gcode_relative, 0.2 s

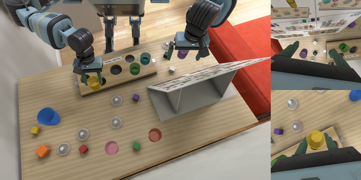R 627 -78 94, 34 3 -94, 9 -100 0, 55. L 559 317 195, 0 -1 -100, 0 -100 1, 110. Base. Camera 956 124 732, -41 -1 -91, -1 100 -1

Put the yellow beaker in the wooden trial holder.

T1 G91 G1 X-25.5 Y10.8 Z1.0 A0.0 B0.0 C0.0 S44.6
